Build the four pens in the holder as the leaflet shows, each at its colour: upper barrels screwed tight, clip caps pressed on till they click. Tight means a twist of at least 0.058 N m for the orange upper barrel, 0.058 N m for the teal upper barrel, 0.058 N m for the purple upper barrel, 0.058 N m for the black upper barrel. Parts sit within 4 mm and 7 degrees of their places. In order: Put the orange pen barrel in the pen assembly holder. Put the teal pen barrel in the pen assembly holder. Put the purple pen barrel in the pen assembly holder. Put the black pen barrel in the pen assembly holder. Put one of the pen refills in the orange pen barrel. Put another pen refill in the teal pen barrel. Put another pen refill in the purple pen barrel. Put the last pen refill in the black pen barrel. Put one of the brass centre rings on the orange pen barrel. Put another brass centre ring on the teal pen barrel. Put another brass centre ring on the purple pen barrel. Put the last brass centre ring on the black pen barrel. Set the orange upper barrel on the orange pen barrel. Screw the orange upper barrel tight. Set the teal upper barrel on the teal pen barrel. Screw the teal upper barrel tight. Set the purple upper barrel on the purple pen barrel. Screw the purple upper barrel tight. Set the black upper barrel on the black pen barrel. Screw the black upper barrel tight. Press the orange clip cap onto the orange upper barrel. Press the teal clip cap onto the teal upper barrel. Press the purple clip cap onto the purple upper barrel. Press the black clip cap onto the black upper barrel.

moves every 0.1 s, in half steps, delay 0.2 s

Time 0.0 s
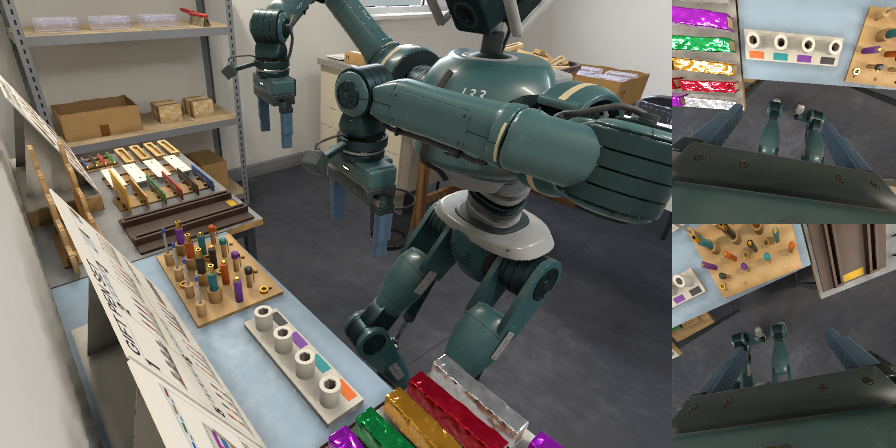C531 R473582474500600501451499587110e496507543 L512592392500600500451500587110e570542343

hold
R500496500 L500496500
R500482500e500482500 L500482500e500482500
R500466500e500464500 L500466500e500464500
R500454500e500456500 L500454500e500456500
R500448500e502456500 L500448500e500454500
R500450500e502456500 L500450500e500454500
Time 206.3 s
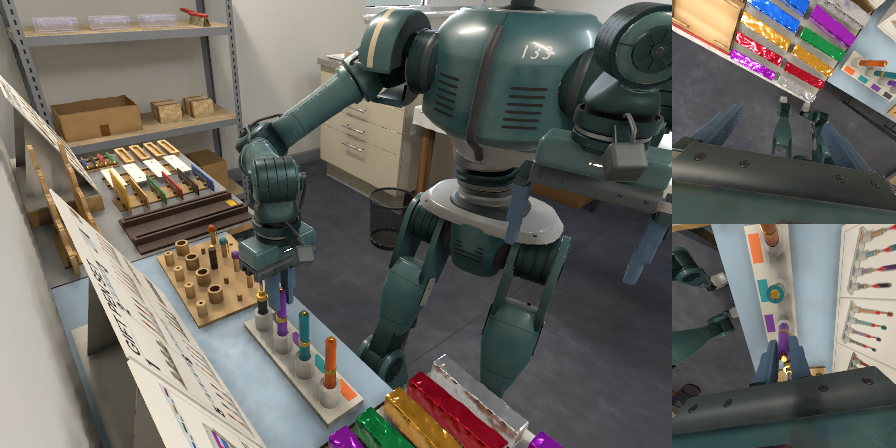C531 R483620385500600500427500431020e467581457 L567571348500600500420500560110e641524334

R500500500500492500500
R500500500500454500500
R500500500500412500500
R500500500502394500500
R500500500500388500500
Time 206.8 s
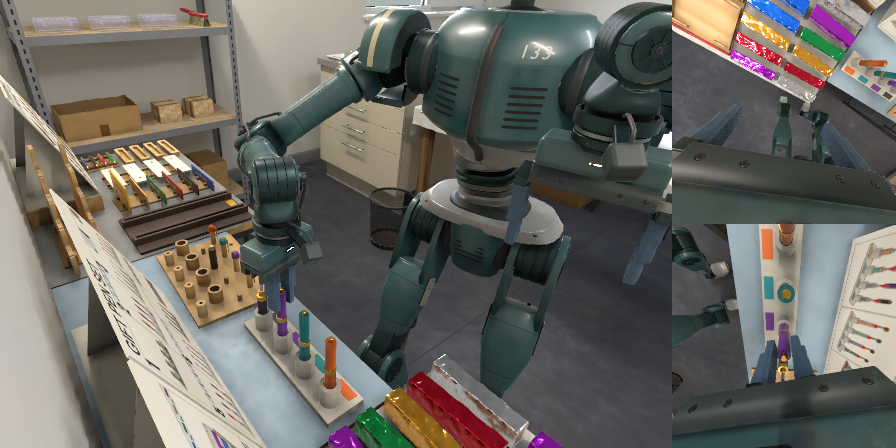C531 R483620385500600500455500411020e466578457 L567571348500600500420500560110e641524334

R500500500500388500500
R500500500500390500500
R500498500500390500500
R500500500500390500500
R500500500500390500500
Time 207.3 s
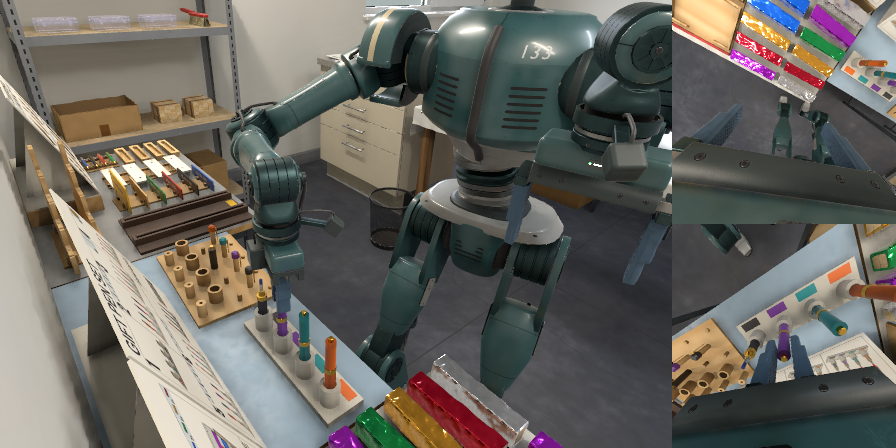C531 R483620385500600500555500416020e463572457 L567571348500600500420500560110e641524334

R498500500500388500500
R500500500500388500500
R500500500500390500500
R500500500500390500500
R500498500500388500500
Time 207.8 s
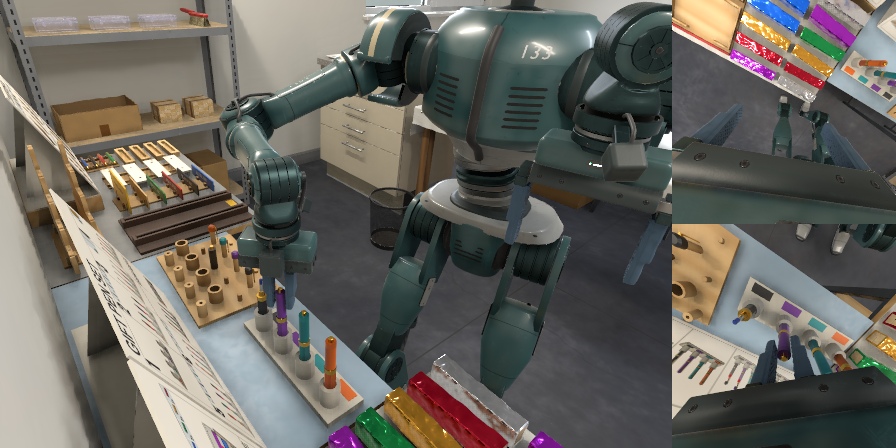C531 R483620385500600500600500505020e461567456 L567571348500600500420500560110e641524334

R500500500500390500500
R500500500500390500500
R500500500500388500500
R500498500500388500500
R500500500500390500500
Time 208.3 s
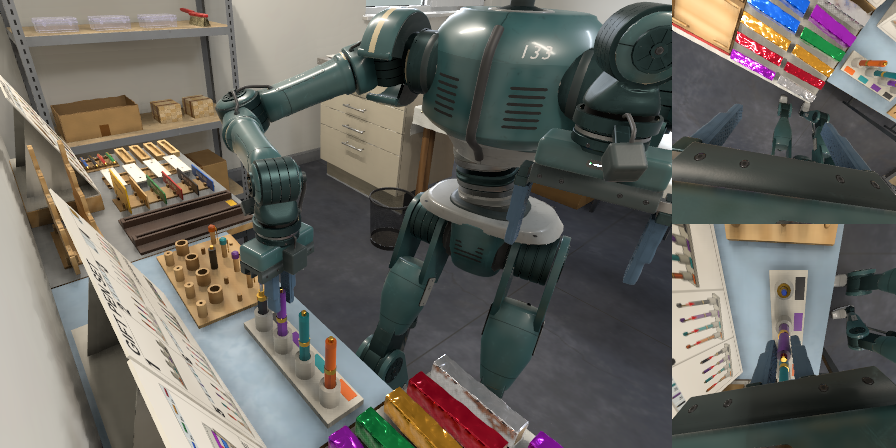C531 R483620385500600500545500589020e459563456 L567571348500600500420500560110e641524334

R500500500500388500500
R500500500500388500500
R500500500502390500500
R500500500502388500500
R500500500500390500500
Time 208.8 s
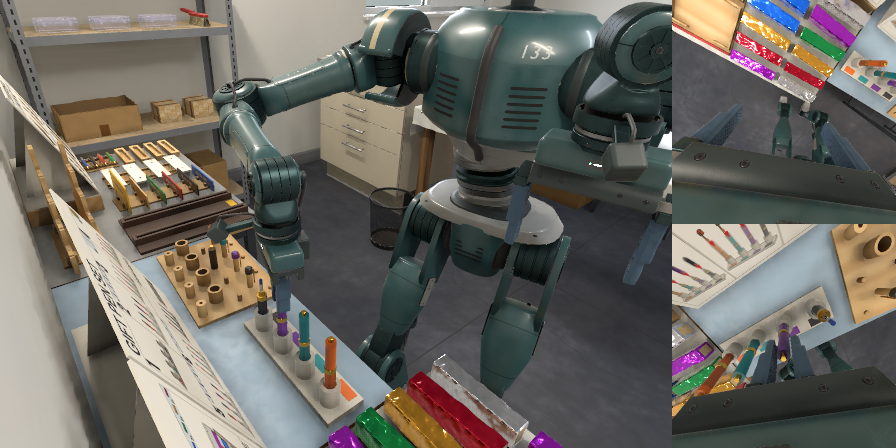C531 R483620385500600500445500584020e458560456 L567571348500600500420500560110e641524334

R498500500500390500500
R500500502500398500500
R500500500500434500500
hold
hold
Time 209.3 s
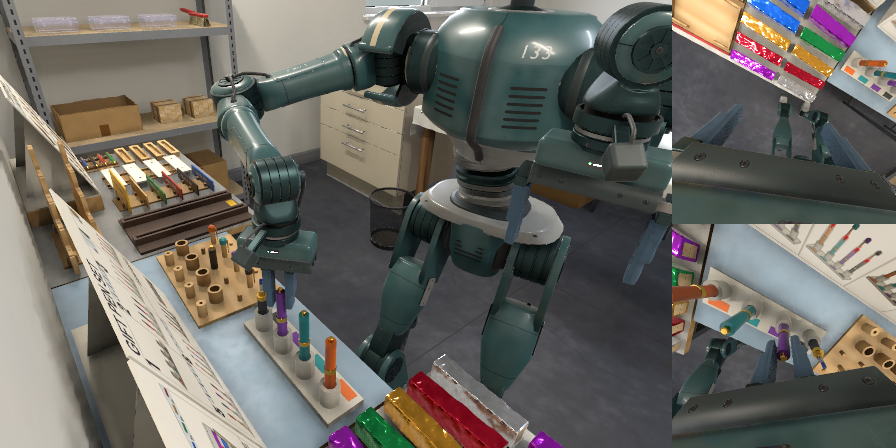C531 R483620385500600500400500509020e458557455 L567571348500600500420500560110e641524334

R500500500500500500480
hold
hold
hold
hold
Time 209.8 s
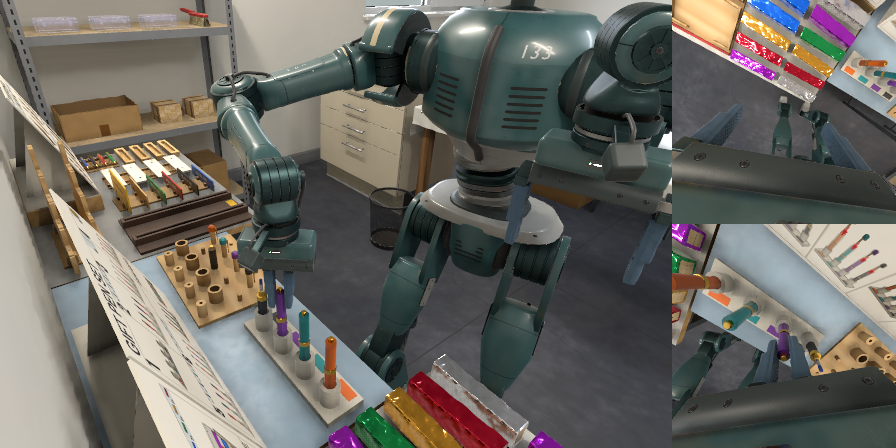C531 R483620385500600500400500507015e458557455 L567571348500600500420500560110e641524334

hold
R500500500500548500500
R500500500500594500500
R500500500500608500500
R500500500500608500500
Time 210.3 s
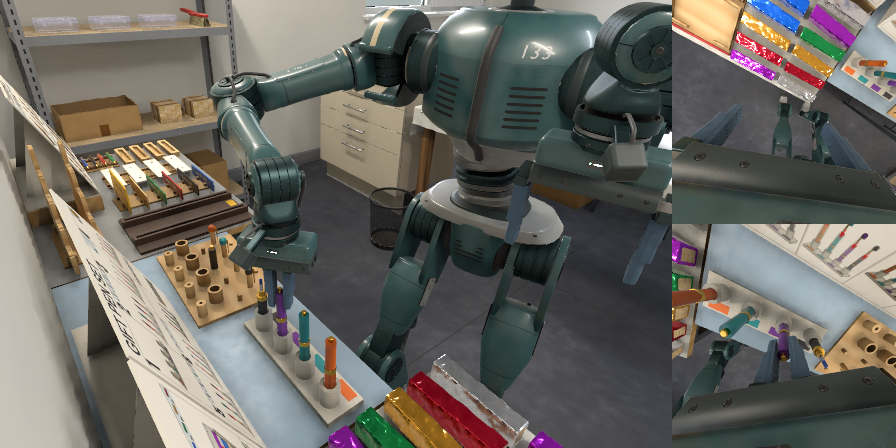C531 R483620385500600500409500541015e458558455 L567571348500600500420500560110e641524334

R500500500500610500500
R500500500500612500500
R500500500500612500500
R500500500500610500500
R500500500500610500500
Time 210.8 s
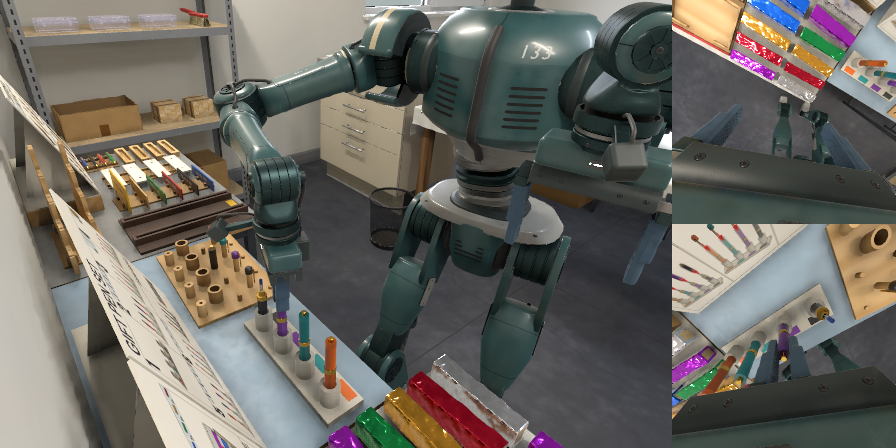C531 R483620385500600500489500599015e459561456 L567571348500600500420500560110e641524334

R500500500500610500500
R500500500500610500500
R500500500500612502500
R500500500500612502500
R500500500500610500500
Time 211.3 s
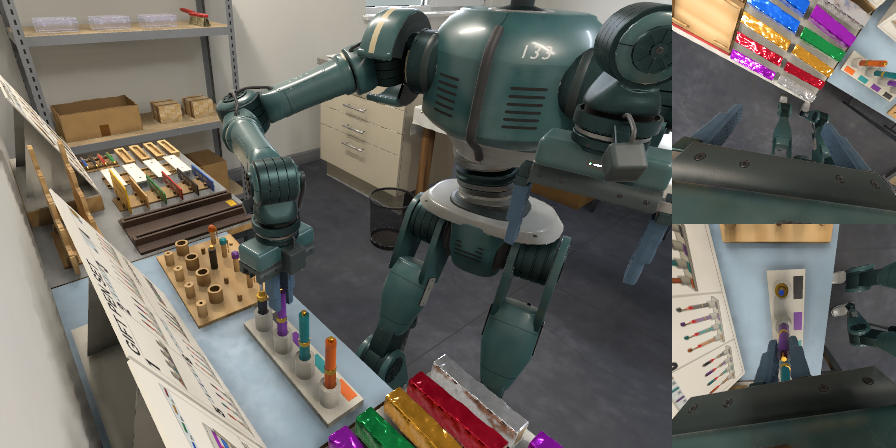C531 R483620385500600500581500559015e460565456 L567571348500600500420500560110e641524334

R500500500500610500500
R500500500500610500500
R500500500500612500500
R500500500500610500500
R500500500500612500500
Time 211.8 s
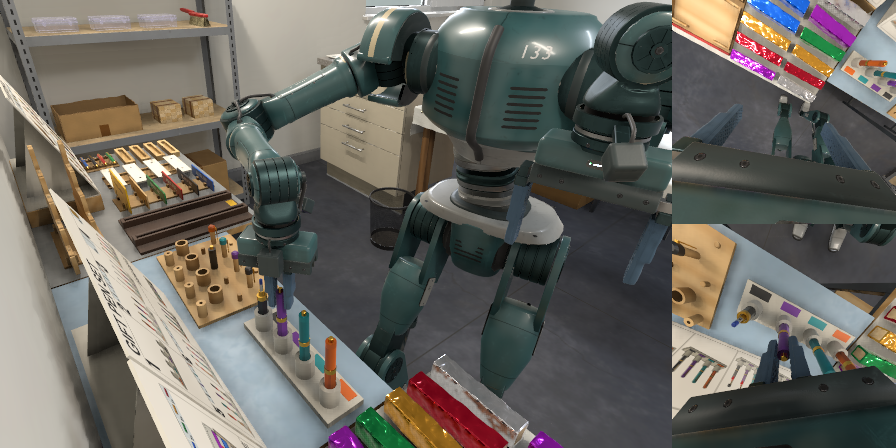C531 R483620385500600500592500460015e462570457 L567571348500600500420500560110e641524334

R500500500500610500500
R500500500500610500500
R500500500500610500500
R500500500500612500500
R500500500500614500500
